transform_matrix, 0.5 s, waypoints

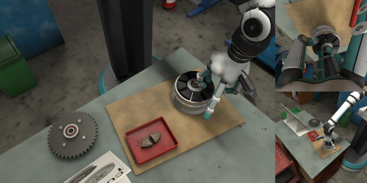R 658 20 132, -12 -13 -98, -88 -46 16, 34, tips 0 -25 146, 112 -37 130, 15 21 146, -15 20 146, -113 -37 129. Base. Camera 924 -315 674, -52 18 -83, 38 92 -4
matrix: 0.470 -0.875 -0.115 0.658 -0.881 -0.455 -0.131 0.020 0.062 0.163 -0.985 0.132; gripper: 0.034; thumb: 0.000 -0.025 0.146; index: 0.112 -0.037 0.130; middle: 0.015 0.021 0.146; ring: -0.015 0.020 0.146; little: -0.113 -0.037 0.129
base: 0.000 0.000 0.000

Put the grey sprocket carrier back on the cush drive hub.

matrix: 0.492 -0.864 -0.109 0.656 -0.869 -0.479 -0.128 0.007 0.059 0.158 -0.986 0.150; gripper: 0.046; thumb: 0.000 -0.033 0.146; middle: 0.019 0.027 0.146; ring: -0.019 0.026 0.146; little: -0.113 -0.036 0.129
